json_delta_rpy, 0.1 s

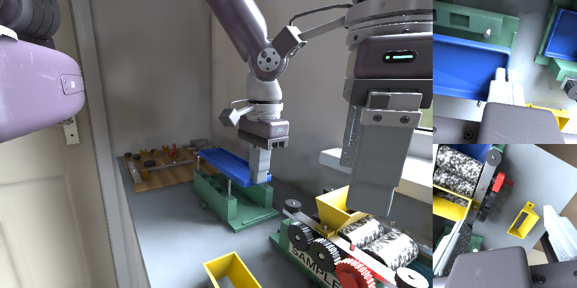R 401 -304 212, 0 0 -100, -81 -58 0, 94. L 447 -91 113, -1 1 -100, 0 -100 -1, 2. Base. Camera 177 -414 304, 45 85 -28, 88 -47 0

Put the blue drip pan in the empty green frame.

{"left": {"position": {"x": -0.4, "y": 0.2, "z": -6.3}, "grip": 0.00}}
